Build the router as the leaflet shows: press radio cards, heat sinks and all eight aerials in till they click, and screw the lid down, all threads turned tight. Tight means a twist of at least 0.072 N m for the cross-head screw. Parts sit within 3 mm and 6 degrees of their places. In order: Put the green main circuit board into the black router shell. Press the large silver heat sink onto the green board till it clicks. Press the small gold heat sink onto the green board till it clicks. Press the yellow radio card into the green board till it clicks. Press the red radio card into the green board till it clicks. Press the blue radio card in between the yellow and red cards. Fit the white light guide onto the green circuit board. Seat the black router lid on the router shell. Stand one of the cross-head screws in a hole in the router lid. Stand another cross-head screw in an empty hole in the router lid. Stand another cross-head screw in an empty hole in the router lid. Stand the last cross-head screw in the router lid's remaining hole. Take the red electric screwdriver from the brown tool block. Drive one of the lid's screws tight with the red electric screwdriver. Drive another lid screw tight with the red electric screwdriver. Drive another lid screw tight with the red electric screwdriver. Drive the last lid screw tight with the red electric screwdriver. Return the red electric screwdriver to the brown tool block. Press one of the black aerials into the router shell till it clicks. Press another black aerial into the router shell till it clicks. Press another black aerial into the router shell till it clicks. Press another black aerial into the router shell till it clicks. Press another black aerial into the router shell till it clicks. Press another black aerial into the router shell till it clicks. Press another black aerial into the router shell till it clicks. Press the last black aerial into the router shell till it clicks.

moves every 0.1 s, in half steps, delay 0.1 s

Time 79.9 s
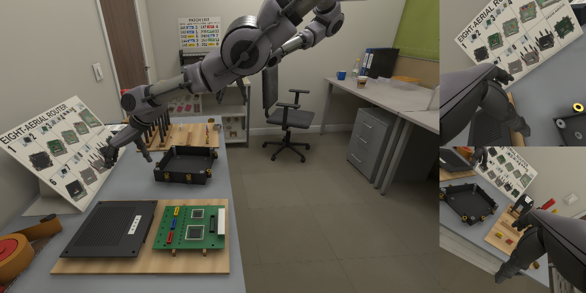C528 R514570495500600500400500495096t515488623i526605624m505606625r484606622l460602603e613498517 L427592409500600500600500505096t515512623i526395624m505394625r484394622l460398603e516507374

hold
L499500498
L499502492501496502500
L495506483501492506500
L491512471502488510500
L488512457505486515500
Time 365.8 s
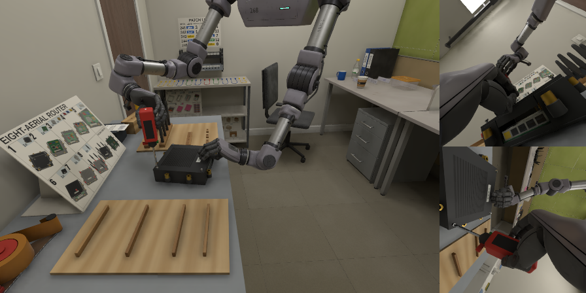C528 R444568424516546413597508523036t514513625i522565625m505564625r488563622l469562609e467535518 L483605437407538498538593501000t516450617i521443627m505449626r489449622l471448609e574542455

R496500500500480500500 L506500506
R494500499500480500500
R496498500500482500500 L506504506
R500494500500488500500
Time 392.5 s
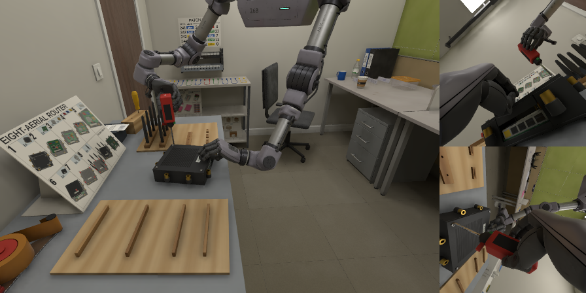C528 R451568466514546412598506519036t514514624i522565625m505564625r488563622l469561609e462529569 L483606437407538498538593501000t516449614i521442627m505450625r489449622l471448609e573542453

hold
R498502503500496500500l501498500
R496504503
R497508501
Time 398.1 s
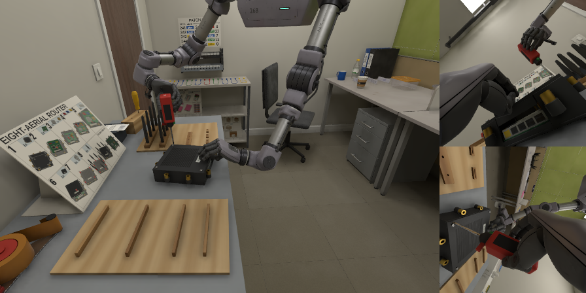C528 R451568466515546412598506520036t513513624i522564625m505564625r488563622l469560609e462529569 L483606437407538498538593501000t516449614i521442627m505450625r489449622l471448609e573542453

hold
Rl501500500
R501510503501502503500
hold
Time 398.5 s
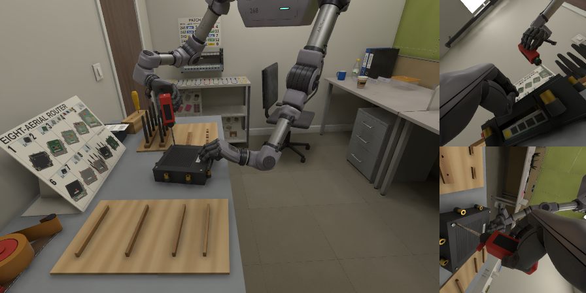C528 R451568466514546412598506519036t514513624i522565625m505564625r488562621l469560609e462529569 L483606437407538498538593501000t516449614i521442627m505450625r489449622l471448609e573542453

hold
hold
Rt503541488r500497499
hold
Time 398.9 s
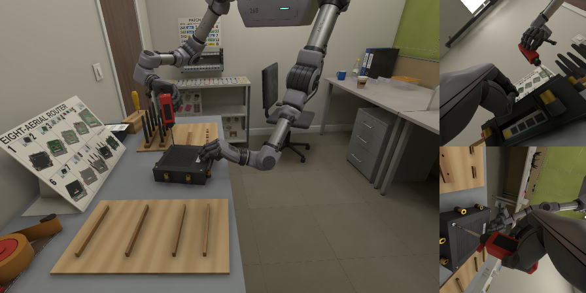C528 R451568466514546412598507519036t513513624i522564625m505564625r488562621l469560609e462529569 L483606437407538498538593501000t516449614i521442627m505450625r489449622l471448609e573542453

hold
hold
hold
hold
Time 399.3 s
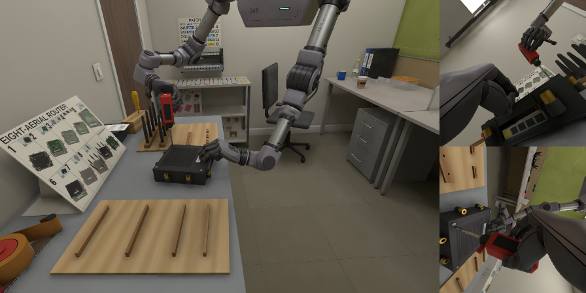C528 R451569466514546412598507519036t512513624i522564625m505564625r488563622l469562609e462529569 L483606437407538498538593501000t516449614i521442627m505450625r489449622l471448609e573542453

hold
hold
hold
hold
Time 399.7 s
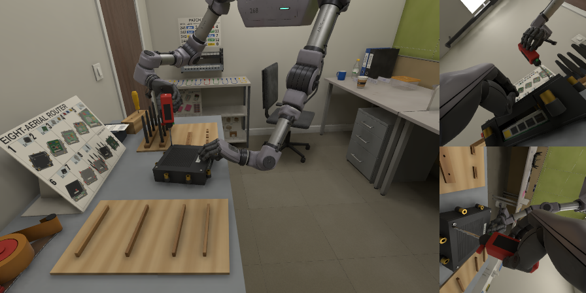C528 R451569466513546412598508519036t511513624i522564625m505564625r488564622l469562609e462529569 L483606437407538498538593501000t516449614i521442627m505450625r489449622l471448609e573542453

hold
hold
hold
hold
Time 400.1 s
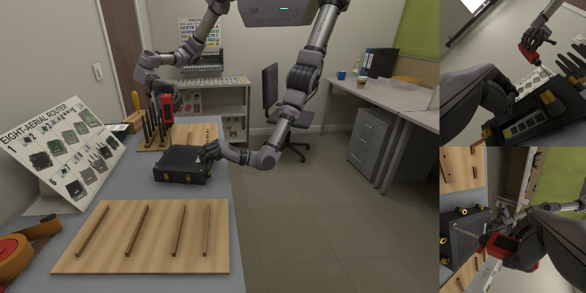C528 R451569466513546412598508519036t511513624i522564625m505564625r488564622l469563609e462529569 L483606437407538498538593501000t516449614i521442627m505450625r489449622l471448609e573542453

Rt507541489
hold
hold
hold
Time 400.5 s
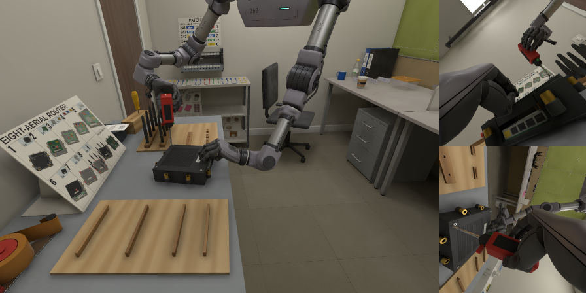C528 R451569466513546412598508519036t511513624i522564625m505564625r488564622l469563609e462529569 L483606437407538498538593501000t516449614i521442627m505450625r489449622l471448609e573542453

R501508503501500498500
hold
hold
hold
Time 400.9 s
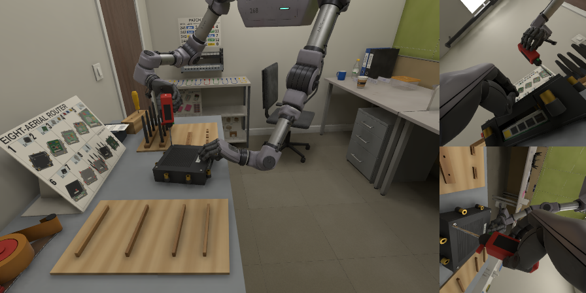C528 R451569466514546412598507519036t512513624i522564625m505564625r488564622l469562609e462529569 L483606437407538498538593501000t516449614i521442627m505450625r489449622l471448609e573542453

hold
hold
hold
hold
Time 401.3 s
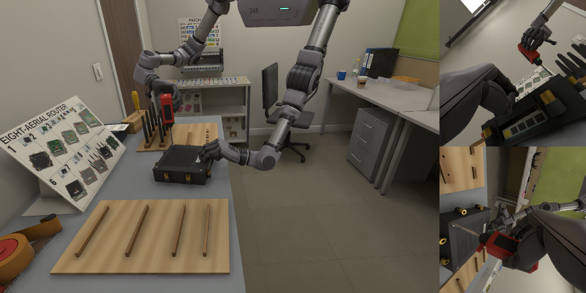C528 R451569466514546412598507519036t512513624i522564625m505564625r488563622l469562609e462529569 L483606437407538498538593501000t516449614i521442627m505450625r489449622l471448609e573542453

hold
hold
hold
hold
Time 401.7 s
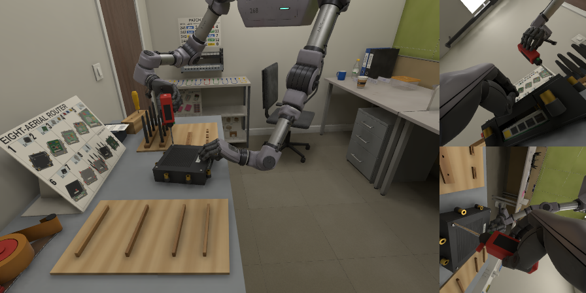C528 R451569466514546412598507519036t513513624i522564625m505564625r488563622l469561609e462529569 L483606437407538498538593501000t516449614i521442627m505450625r489449622l471448609e573542453

hold
hold
hold
hold
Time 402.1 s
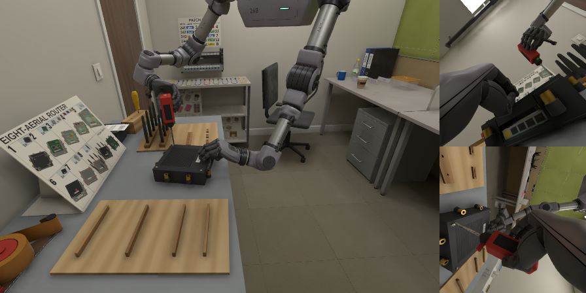C528 R451569466514546412598506519036t513513624i522565625m505564625r488563622l469561609e462529569 L483606437407538498538593501000t516449614i521442627m505450625r489449622l471448609e573542453

hold
hold
hold
hold
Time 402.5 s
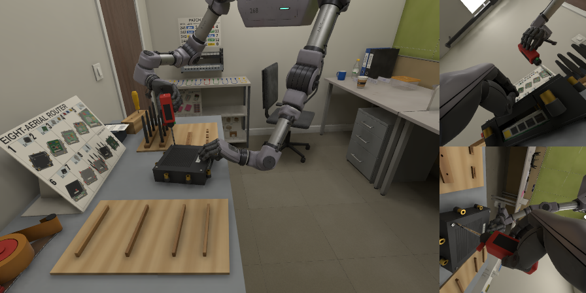C528 R451568466514546412598506519036t514513624i522565625m505564625r488563621l469560609e462529569 L483606437407538498538593501000t516449614i521443627m505450625r489449622l471448609e573542453

hold
hold
hold
hold
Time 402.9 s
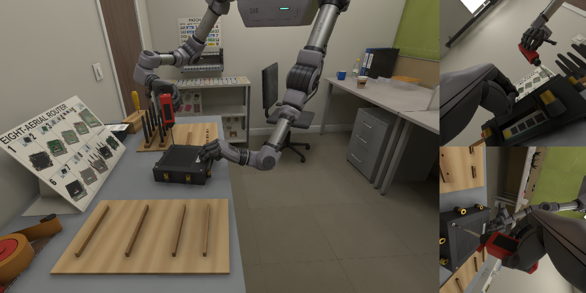C528 R451569466514545412598507519036t513513624i522565625m505564625r488563621l469561609e462529569 L483606437407538498538593501000t516449614i521443627m505450625r489449622l471448609e573542453

R500508504
hold
hold
hold
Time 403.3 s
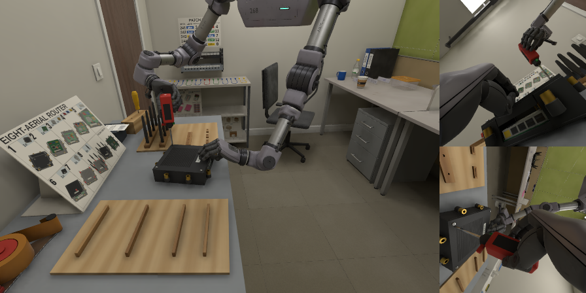C528 R451569466514545412598507519036t513513624i522564625m505564625r488563622l469561609e462529569 L483606437407538498538593501000t516449614i521443627m505450625r489449622l471448609e573542453

hold
hold
hold
hold
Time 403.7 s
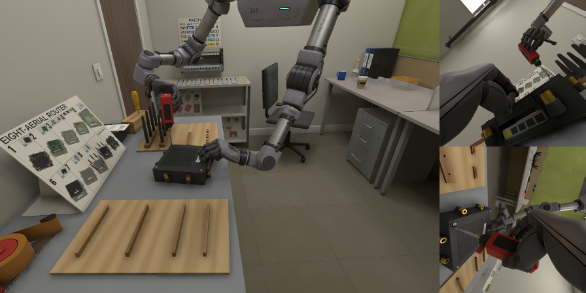C528 R451569466514546412598507519036t512513624i522564625m505564625r488563622l469562609e462529569 L483606437407538498538593501000t516449614i521443627m505450625r489449622l471448609e573542453

hold
hold
hold
hold
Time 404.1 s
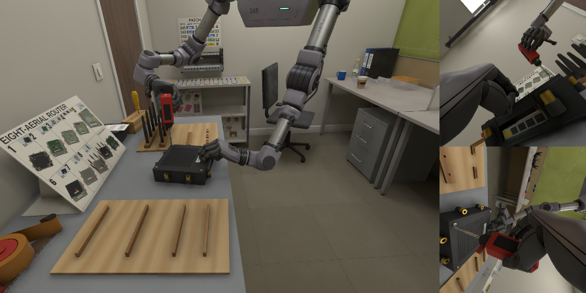C528 R451569466514546412598508519036t512513624i522564625m505564625r488564622l469562609e462529569 L483606437407538498538593501000t516449614i521442627m505450625r489449622l471448609e573542453

hold
hold
hold
hold
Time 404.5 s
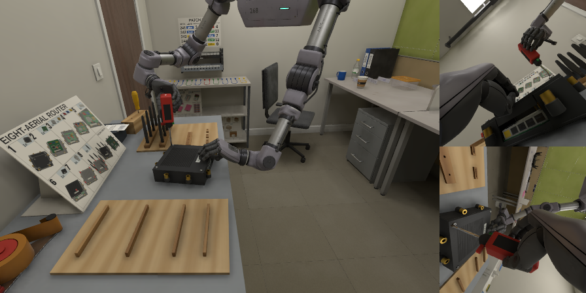C528 R451569466514546412598507519036t512513624i522564625m505564625r488564622l469562609e462529569 L483606437407538498538593501000t516449614i521442627m505450625r489449622l471448609e573542453

R501502503
R501496503
R502488501
R503478499
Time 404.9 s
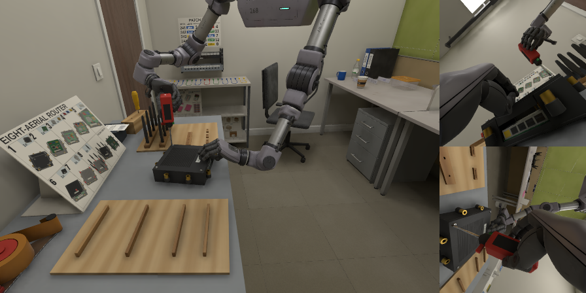C528 R451568466513547413598507519036t513513624i522564625m505564625r488564622l469562609e462529570 L483606437407538498538593501000t516449614i521442627m505450625r489449622l471448609e573542453

R502474501
R501478503
R499486502
R500492500
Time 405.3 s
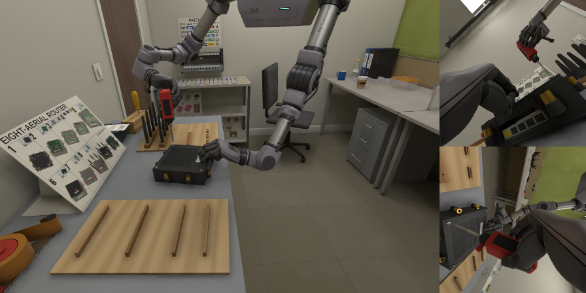C528 R451563466514547413598507519036t514513624i522565625m505564625r488563622l469561609e459526572 L483606437407538498538593501000t516449614i521443627m505450625r489449622l471448609e573542453

R500496500
hold
hold
R500508504497498501500t503540488l500498500
R499516506496496503500
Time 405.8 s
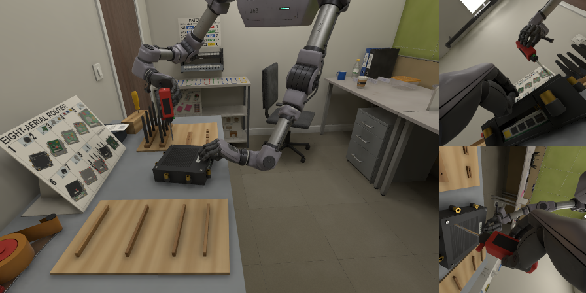C528 R451563466514546412598507519036t514513624i522565625m505564625r488563622l469561609e459526572 L483606437407538498538593501000t516449614i521443627m505450625r489449622l471448609e573542453

R502516505
R501514503
R501512503t502540488l501497499
R500510500
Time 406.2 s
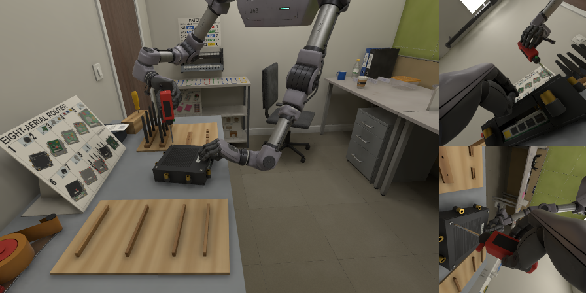C528 R451566467515545412598508521036t514513624i522565625m505564625r488563622l469561609e461528571 L483606437407538498538593501000t516449614i521443627m505450625r489449622l471448609e573542453

R500510500 Lt497513505
R502508501
R501504503
hold
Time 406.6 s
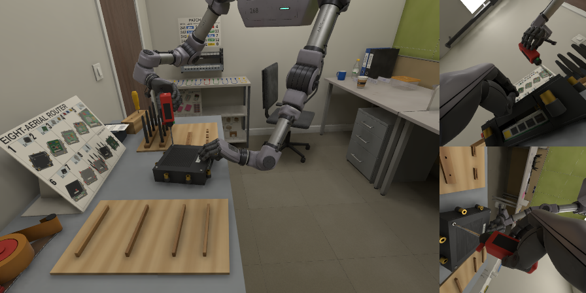C528 R451568467515545412598508521036t514513624i522565625m505564625r488563622l469560609e462528570 L483605437407538498538593501000t516449614i521443627m505450625r489449622l471448609e573542453

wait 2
R502504501
R502506501t501540488l501498500
R501508503
R501508503500502500500
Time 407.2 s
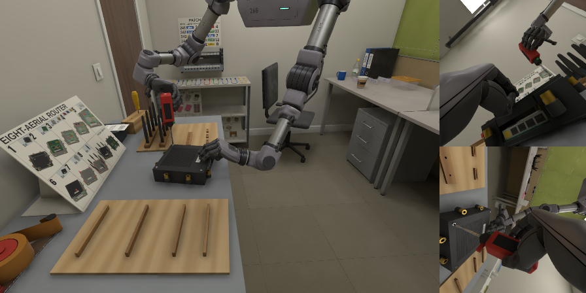C528 R451568467515545412598508521036t513513624i522565625m505564625r488563622l469561609e462529570 L483605437407538498538593501000t516449614i521443627m505450625r489449622l471448609e573542453

hold
hold
R500506500 L508504507500500500500
R502500501500500500500 Le511510517
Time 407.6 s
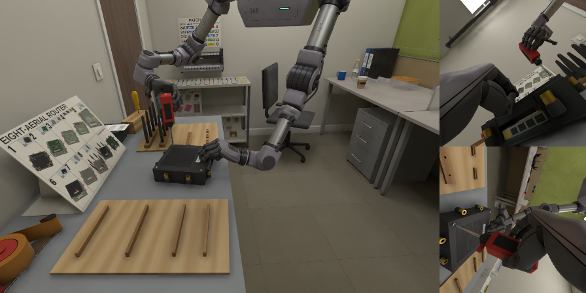C528 R451568467515545412598508520036t512513624i522565625m505564625r488563622l469561609e462529570 L483605437407538498537593501000t516449614i521443627m505450625r489449622l471448609e573542453

hold
hold
hold
hold
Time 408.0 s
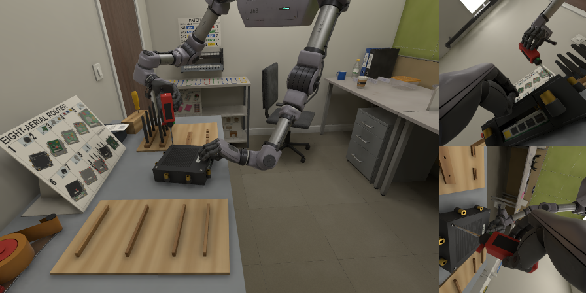C528 R451568467515544412598507521036t512513624i522564625m505564625r488563622l469561610e462529570 L483605437407538498538593501000t516449614i521443627m505450625r489449622l471448609e575543456

R499500502500490500500
R496500503500478500500
R493498501499478502500 Lt498512505i500503499
R496496500501482503500 L506502506
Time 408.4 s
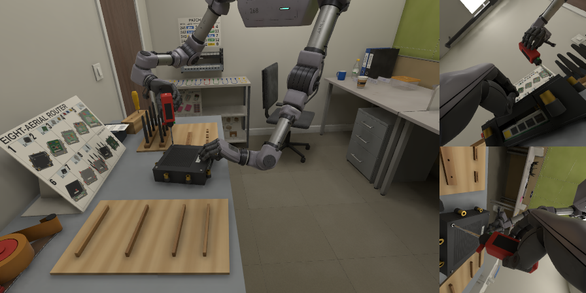C528 R451568467525544414595507531036t512513624i522564625m505564625r488563622l469561610e461530564 L483605437407538498538593501000t516449614i521443627m505450625r489449622l471448609e575543456

R497492501502488501500
R497488501
R497476498500504500500 Li500502500
R493466492500514500500
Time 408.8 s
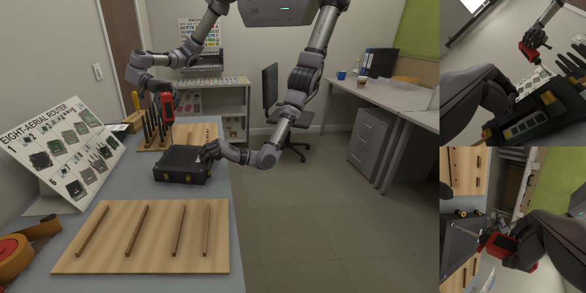C528 R450566467530545416593507537036t512513624i522564625m505564625r488563622l469561610e459530562 L483605437407538498538593501000t516450614i521444627m505451625r489449622l471448609e575543457

R480464478499530502500 L503492506t497511505
R467466468499542502500 L504478505
R459466463500554500500t503540488l501496499 L507470504
R438460454500572500500 L509470489499496497500t499502501i500503499
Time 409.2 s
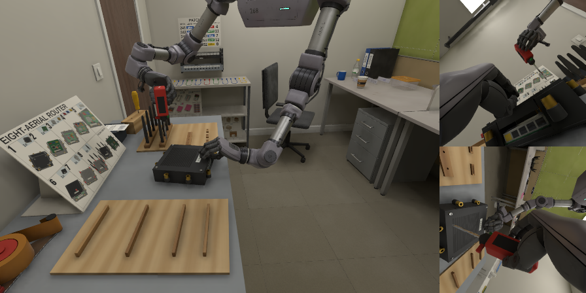C528 R444559462508546411599508513036t512513624i522564625m505564625r488563622l469561610e456525569 L484603438408538498538592501000t514459619i521445627m505451625r489449622l471448609e581547468

R429460456499582502500 L519472474500494491500t499507502i500501500m500499500
R435464473497576501500 L538464457502490485500t499511502
R444468485497568501500 L554454441502486480500t500509502i500499500
R446472498496562503500 L564446430502484476500t500504502i500501500
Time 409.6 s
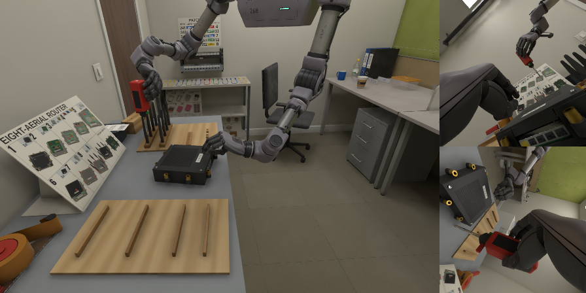C528 R428551454460546421591508459036t513513624i522564625m505564625r488563622l469561609e460526574 L490595430412546494546589503004t513467621i521446627m505450625r489449622l471448609e592549480

R447476505496562503500 L571438421502482471500t501500502i500502500
R446480518499564502500 L577432419504480468500
R447482530499566502500 L580430421507478467500t501498501
R446486543498568503500 L579430427507476467500t501498501
